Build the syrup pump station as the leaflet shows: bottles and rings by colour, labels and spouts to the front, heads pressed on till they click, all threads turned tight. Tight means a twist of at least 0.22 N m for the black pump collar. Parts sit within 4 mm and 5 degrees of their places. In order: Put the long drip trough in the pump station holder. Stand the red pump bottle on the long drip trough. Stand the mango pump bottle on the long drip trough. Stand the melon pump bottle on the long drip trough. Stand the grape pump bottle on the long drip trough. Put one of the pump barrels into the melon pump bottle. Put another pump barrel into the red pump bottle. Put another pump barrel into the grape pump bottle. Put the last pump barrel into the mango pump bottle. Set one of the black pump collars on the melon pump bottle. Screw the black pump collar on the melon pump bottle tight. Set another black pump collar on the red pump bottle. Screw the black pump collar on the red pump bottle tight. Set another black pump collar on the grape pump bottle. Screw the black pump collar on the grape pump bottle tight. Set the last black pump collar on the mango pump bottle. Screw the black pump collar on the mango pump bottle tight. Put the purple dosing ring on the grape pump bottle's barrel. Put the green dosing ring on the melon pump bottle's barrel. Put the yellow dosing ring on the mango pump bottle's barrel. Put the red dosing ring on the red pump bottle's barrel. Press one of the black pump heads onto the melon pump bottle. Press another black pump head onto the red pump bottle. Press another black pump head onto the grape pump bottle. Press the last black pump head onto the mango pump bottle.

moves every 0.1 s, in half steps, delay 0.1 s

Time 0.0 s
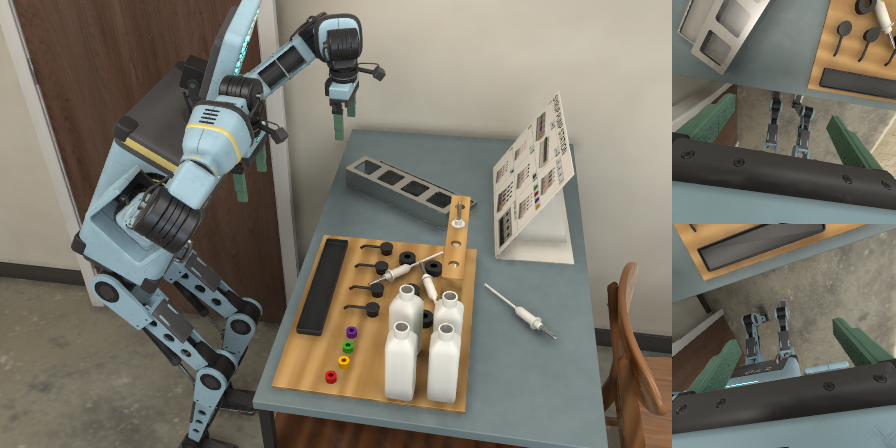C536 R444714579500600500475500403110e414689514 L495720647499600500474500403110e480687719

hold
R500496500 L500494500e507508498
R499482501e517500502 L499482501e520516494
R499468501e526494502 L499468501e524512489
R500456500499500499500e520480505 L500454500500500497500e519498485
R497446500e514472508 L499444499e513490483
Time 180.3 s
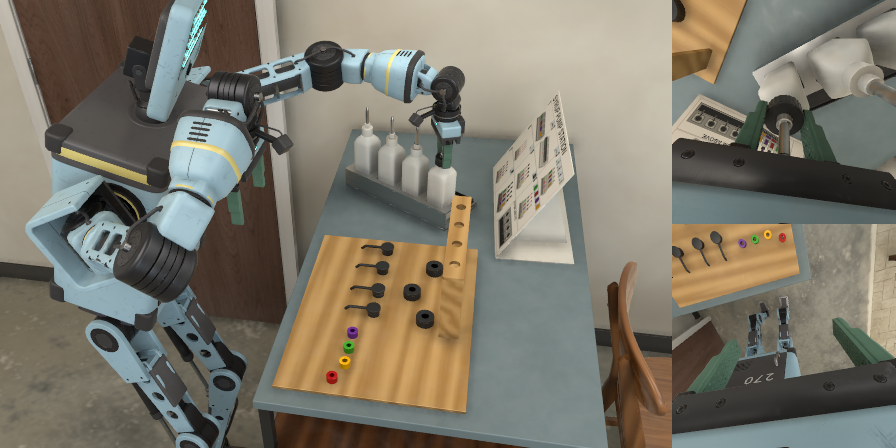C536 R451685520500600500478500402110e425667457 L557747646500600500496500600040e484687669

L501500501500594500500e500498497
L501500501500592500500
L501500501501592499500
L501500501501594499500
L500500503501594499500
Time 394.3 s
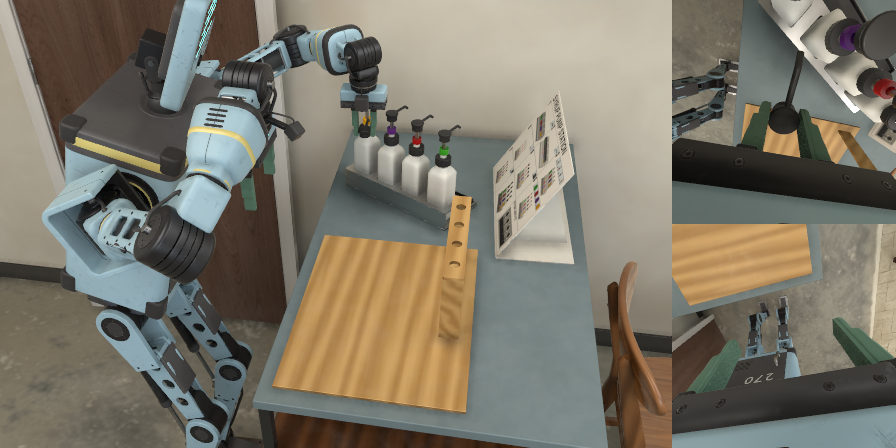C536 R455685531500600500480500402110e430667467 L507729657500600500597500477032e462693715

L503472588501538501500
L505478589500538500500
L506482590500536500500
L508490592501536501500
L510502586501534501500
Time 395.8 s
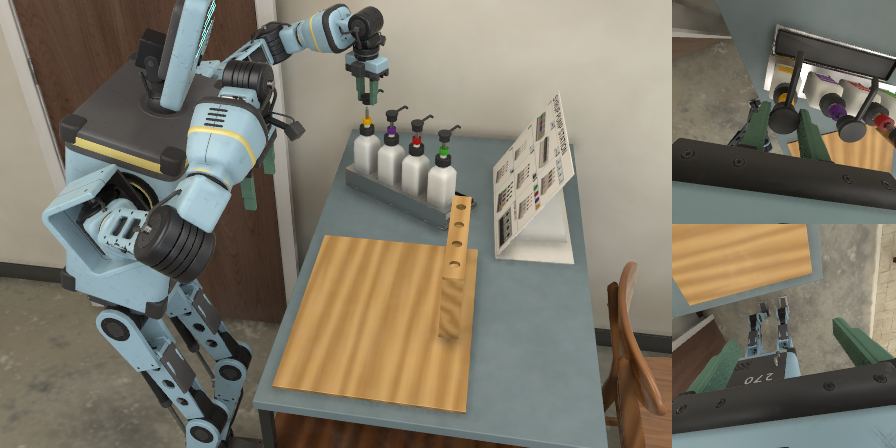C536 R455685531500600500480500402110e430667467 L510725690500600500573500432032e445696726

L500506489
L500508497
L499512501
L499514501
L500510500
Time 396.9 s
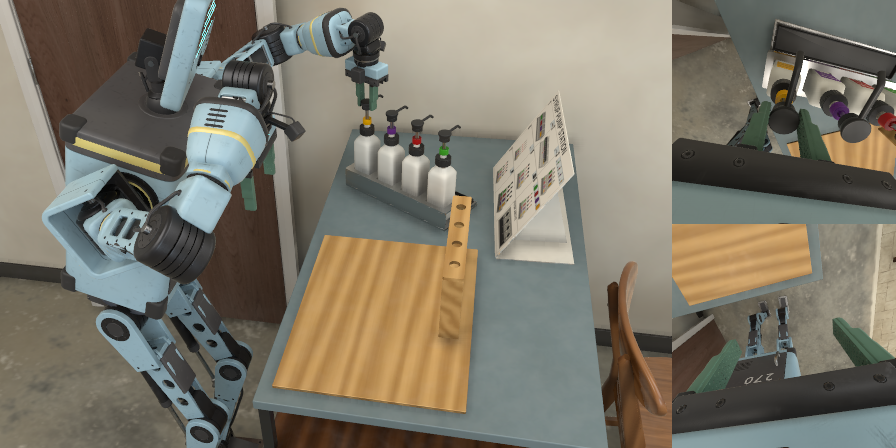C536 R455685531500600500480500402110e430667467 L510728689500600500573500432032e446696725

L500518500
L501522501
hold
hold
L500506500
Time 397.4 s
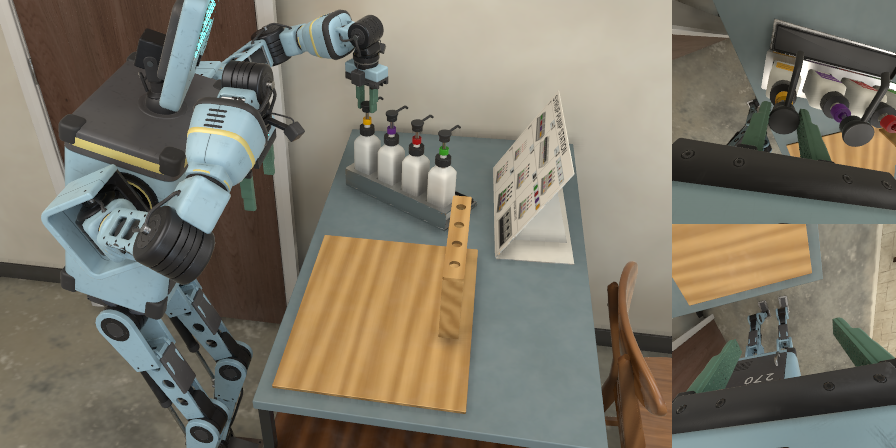C536 R455685530500600500480500402110e430667467 L510730689500600500573500432032e446696725

L500498500
L500488500
L500482500
L500486500
hold
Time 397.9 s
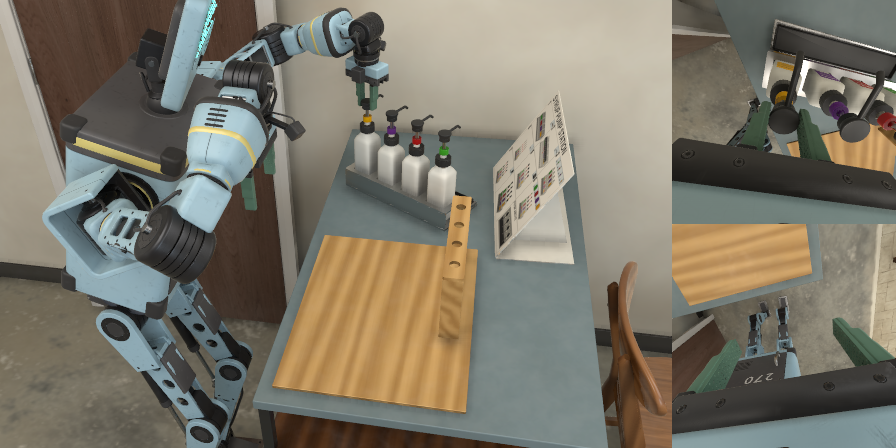C536 R455684531500600500480500402110e430667467 L510728689500600500573500432032e446696725

hold
L500500500
hold
L500508500
L500516500500500500514
L500514500
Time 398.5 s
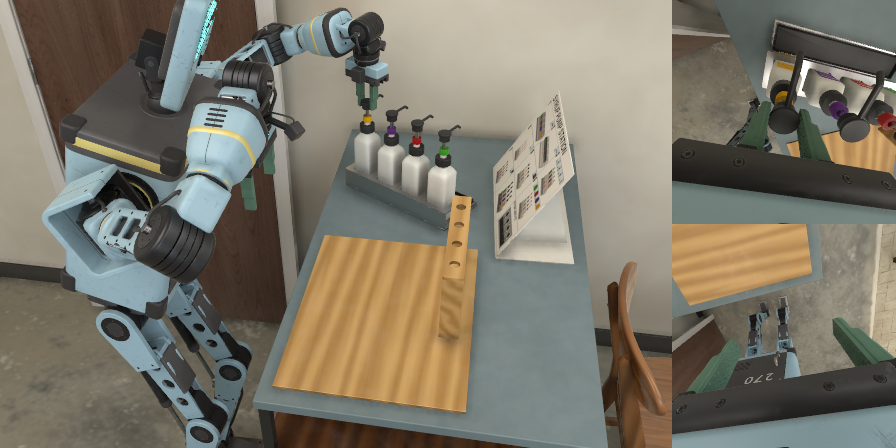C536 R455684531500600500480500402110e430667467 L510728689500600500573500432032e446696725

hold
hold
L500498500
L500484500
L499470499e504486498
L494458489
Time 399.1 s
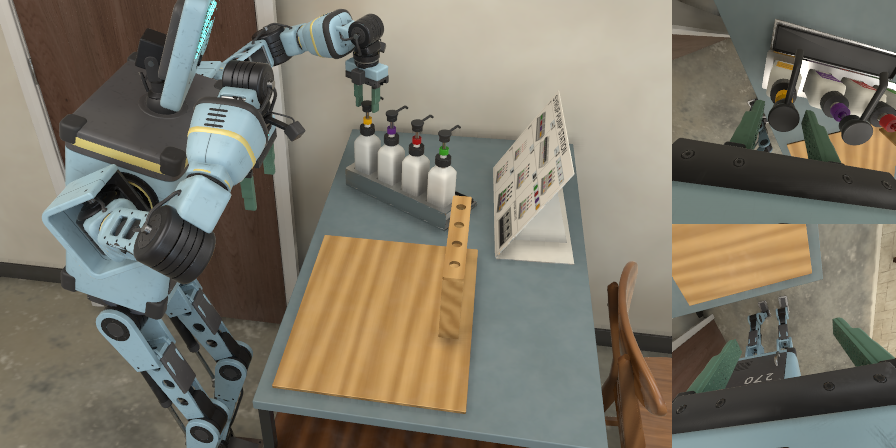C536 R455685531500600500480500402110e430667467 L510728689500600500573500432046e446696725

L486452476500500500534
L474466451
L462484429
L457492417
L456492412
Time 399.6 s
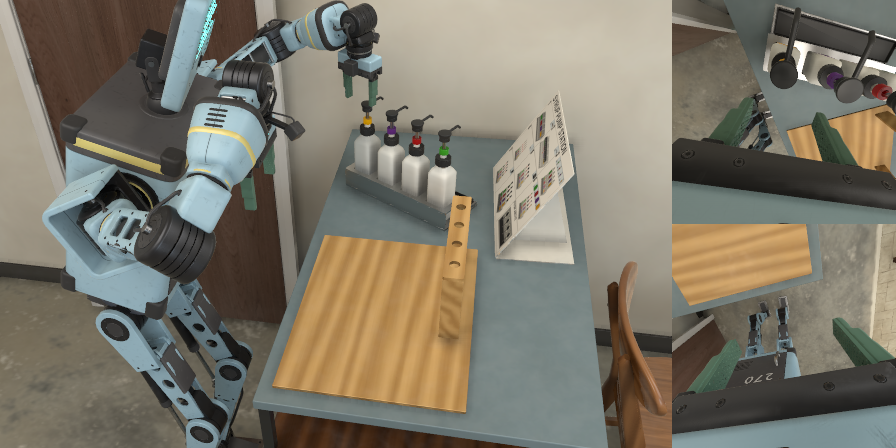C536 R455684531500600500480500402110e430667467 L504719679500600500573500432078e449693724

L453494410
L453496410
L454496411e536482476
L459496418e536478473
L468496438
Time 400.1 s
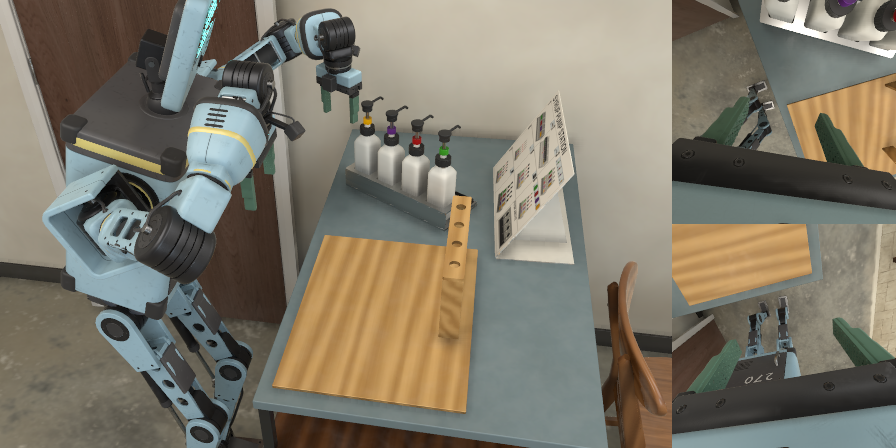C536 R455685531500600500480500402110e430667467 L491717654500600501573501432080e457690718

L480498460
L489502482
hold
hold
hold
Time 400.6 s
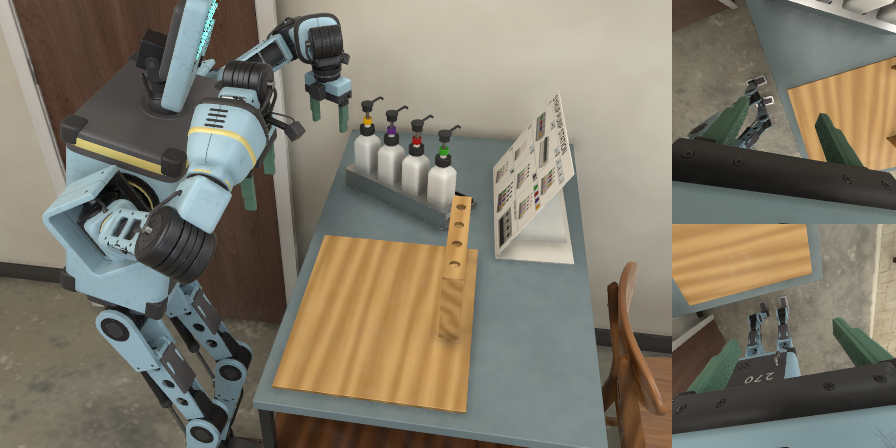C536 R455685531500600500480500402110e430667467 L485717645500600501573501432080e462687714

hold
hold
hold
hold
hold
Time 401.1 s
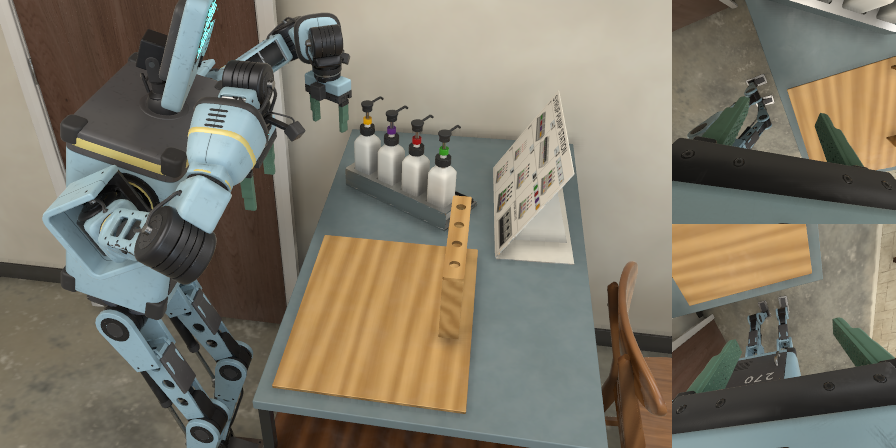C536 R455685531500600500480500402110e430667467 L485717645499600500573501432080e462687714

hold
hold
hold
hold
hold
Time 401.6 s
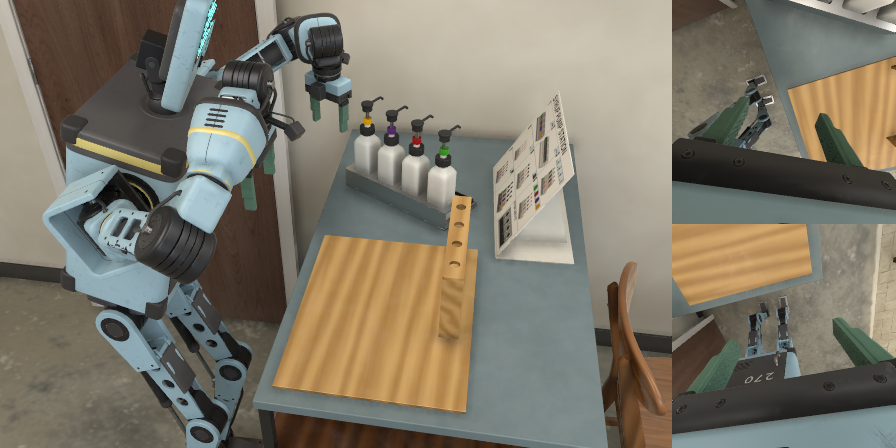C536 R455685531500600500480500402110e430667467 L485717645499600500573501432080e462687714

done
